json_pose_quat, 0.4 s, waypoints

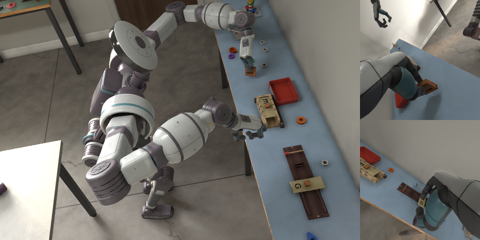R 610 -348 273, 2 -1 -100, 99 12 2, 15, tips 24 33 133, 26 83 136, 8 54 93. L 688 264 89, 22 -13 -97, 20 98 -9, 1, tips 22 -42 153, 24 -72 155, 9 -55 79. Base. Camera 517 -1257 1510, -12 64 -76, 99 -1 -16
{"right": {"position": [0.610, -0.348, 0.273], "rotation": [0.012, 0.662, 0.749, 0.002], "gripper": 0.015, "thumb": [0.024, 0.033, 0.133], "index": [0.026, 0.083, 0.136], "middle": [0.008, 0.054, 0.093]}, "left": {"position": [0.688, 0.264, 0.089], "rotation": [0.118, 0.097, 0.987, -0.056], "gripper": 0.001, "thumb": [0.022, -0.042, 0.153], "index": [0.024, -0.072, 0.155], "middle": [0.009, -0.055, 0.079]}, "base": [0.000, 0.000, 0.000]}

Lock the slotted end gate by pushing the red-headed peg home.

{"right": {"position": [0.647, -0.332, 0.231], "rotation": [0.037, 0.547, 0.836, 0.013]}, "left": {"position": [0.701, 0.190, 0.121], "rotation": [0.103, 0.041, 0.990, -0.086], "gripper": 0.000, "thumb": [0.023, -0.046, 0.152], "index": [0.025, -0.066, 0.153]}}
